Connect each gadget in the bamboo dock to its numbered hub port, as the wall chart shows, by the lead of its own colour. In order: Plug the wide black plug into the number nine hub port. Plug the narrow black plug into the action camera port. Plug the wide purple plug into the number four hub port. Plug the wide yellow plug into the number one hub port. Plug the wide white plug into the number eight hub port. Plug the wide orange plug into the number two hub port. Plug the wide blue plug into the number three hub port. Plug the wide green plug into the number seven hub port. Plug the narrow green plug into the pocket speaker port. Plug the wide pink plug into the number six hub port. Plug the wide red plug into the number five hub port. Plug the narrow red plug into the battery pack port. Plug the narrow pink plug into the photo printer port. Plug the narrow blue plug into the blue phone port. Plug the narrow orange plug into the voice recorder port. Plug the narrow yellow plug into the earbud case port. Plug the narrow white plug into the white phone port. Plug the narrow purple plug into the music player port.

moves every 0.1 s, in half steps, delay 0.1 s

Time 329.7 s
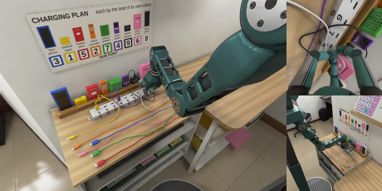C542 R507634417463580547455440566004t500501644i513507652m488507652e541588340

R500506500
R500506500
R500506500
R500506500
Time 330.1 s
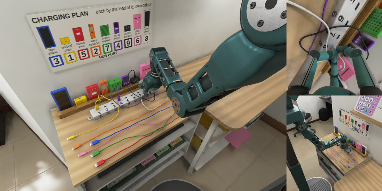C542 R507636417463580547455440566004t500501644i513507652m488507652e541588340

hold
R500504500498500500500
hold
hold
